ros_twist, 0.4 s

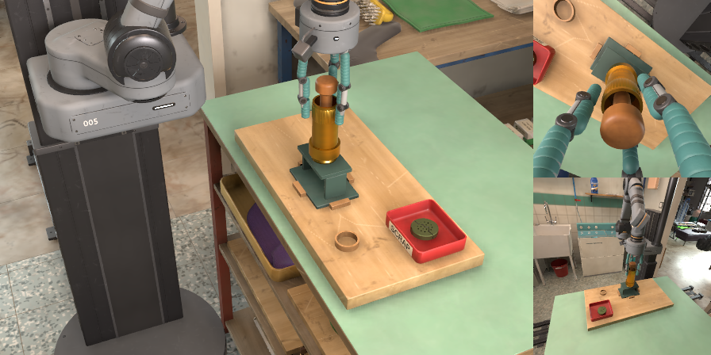R 237 385 208, -1 -1 -100, -20 -98 1, 57. Base. Camera 1286 -115 962, -74 27 -62, 36 93 -2

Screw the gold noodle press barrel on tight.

twist: {linear: {x: 0.000, y: -0.001, z: 0.000}, angular: {x: 0.01, y: 0.00, z: 1.67}}
gripper: {position: 0.058}
cmd_vel: {linear: {x: 0.000, y: 0.000}, angular: {z: 0.000}}
